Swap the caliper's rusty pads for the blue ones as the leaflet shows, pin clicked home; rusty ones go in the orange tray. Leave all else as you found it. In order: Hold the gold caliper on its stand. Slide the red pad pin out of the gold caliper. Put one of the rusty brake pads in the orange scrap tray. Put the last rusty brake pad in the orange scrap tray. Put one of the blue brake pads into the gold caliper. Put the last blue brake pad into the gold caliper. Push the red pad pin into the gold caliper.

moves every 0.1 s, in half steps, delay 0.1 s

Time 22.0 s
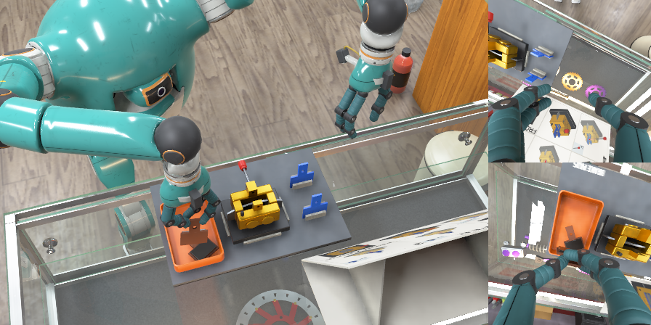C554 R473731384500600500584500555002t500491644i512499641m488520647e401678400 L556719432497598481579514560056t500537646i512464647m488464647e546676516

hold
R499508501493500498500 L488508487t500496500i500504500m500504500
R498516504486500496500 L478518472t500495500i500505500m500505500
R495522507482500495500 L464530457t500495500i500505500m500505500
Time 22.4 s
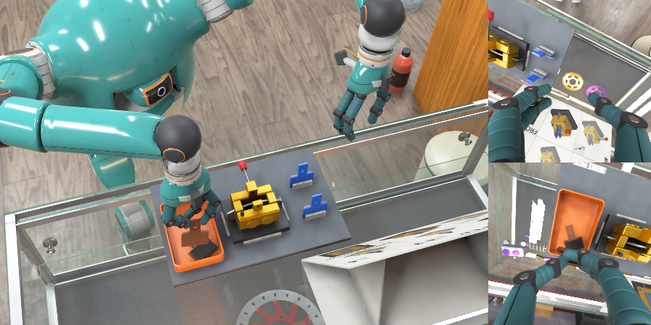C554 R473732384501600496584501555002t500491644i512499641m488520647e400677400 L554720430497598481579514560053t500536646i512466647m488466647e546676516

R495526507481500493500 L454536445t500495500i500505500m500505500
R495526507479498495500 L450540438t500495500i500505500m500505500
R495526507479498495500i500496498m500477491 L447542435t500495499i500503499m500503499
R498526507482500495500 L452540441t500485496i500511498m500511498
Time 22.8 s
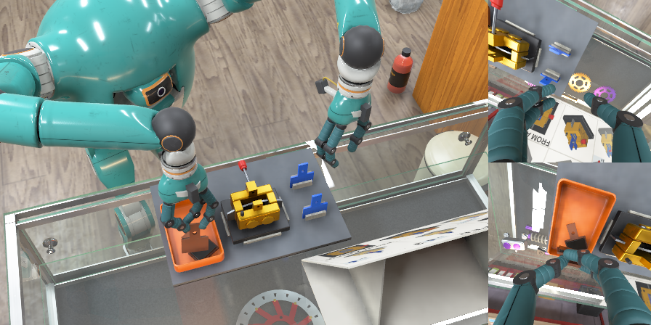C554 R472738386505598482583506555002t500491644i512499641m488520647e396676400 L544728418497598481579514560041t500530646i512472647m488472647e543677506

R497526508482500495500 L456536448t500495499i500504500m500504500
R495526510486500496500 L468526461t500489497i500509498m500509498
R495526512493500498500 L479516473t500507502i500496501m500496501
R495530521e501498501 L490508485
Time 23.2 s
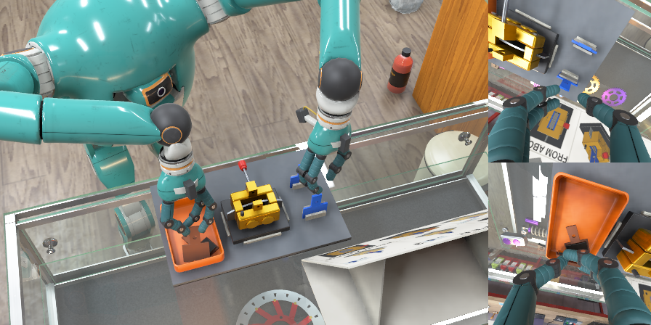C554 R471743387508595471584510554001t500490644i512499641m488519646e394675401 L536735408497598481579514560023t500519643i512479645m488479645e540679495

R493534528e503496503
R493532525500500500500
R493526519
R497516511
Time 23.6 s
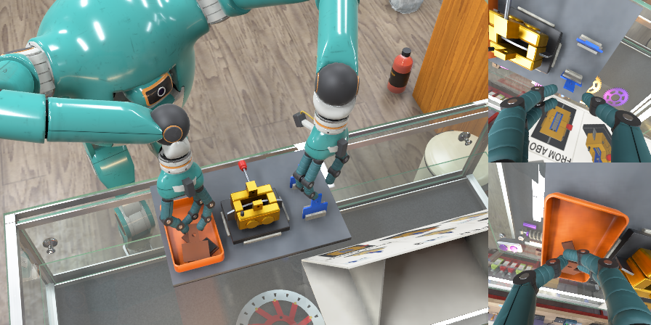C554 R470750392508595470584510554001t500490644i512499641m488518646e394674401 L535736406497598481579514560037t500527645i512474646m488474646e539679493

hold
hold
hold
Rt500508496i500498499m500489496 L502512496501502499500t500495500i500505500m500505500
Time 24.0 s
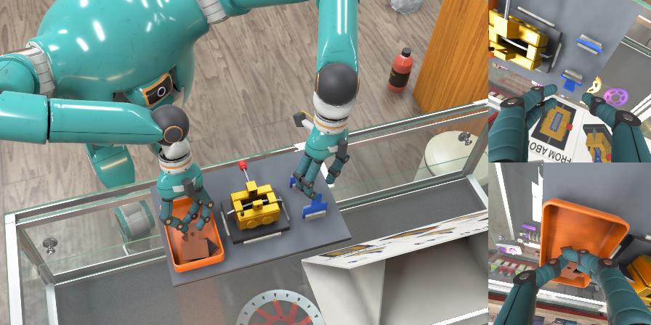C554 R469751393508595470584510554000t500491644i512499641m488517646e395675401 L535736406497598481579514560037t500528645i512474646m488474646e539679493

Rt500499500i500499500m500501500 L503524489500506497500
Rt500498500i500502500m500502500 L503528489500508500500t500495500
R500496500t500497500i500503500m500504500 L503526492500506500500t500495500i500505500m500505500
R500478500t500497500i500505500m500504500 L502522496t500495500i500505500m500505500
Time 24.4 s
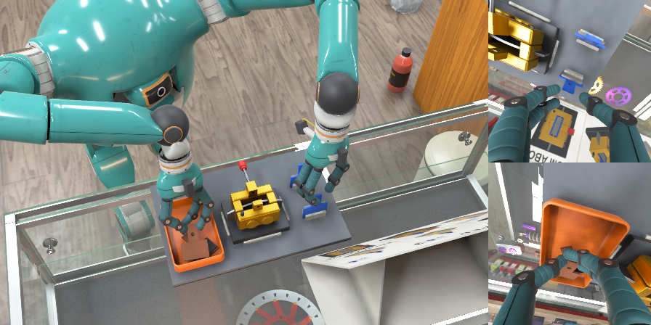C554 R469751393508595470584510554004t500488645i512500641m488519646e395675401 L535741405497598481581514557027t500523645i512478646m488478646e539681492

R500458500t500491500i500514502m500508500 L499520499t500495500
R500452500t500484500i500521504m500513500 Lt500495500i500499500m500505500
R500460500t500487500i500520504m500508500 L500504500t500495500m500505500
R500476500t500493501i500514503m500502500 Lt500495500m500505500
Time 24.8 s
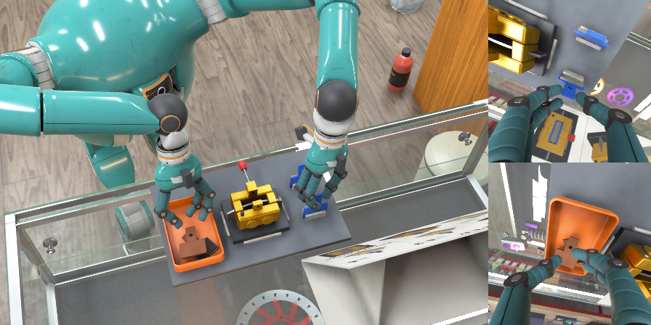C554 R469743393508595470583510554028t500477645i512515644m488529646e393673402 L535744404497598481582513556017t500516645i512481647m488484646e540683491

Ri500508502m500496500 Lt500495500m500505500
Lt500497499i500503499m500502499
L500500500t500490495i500510497m500507497
Lt500487493i500513496m500509496
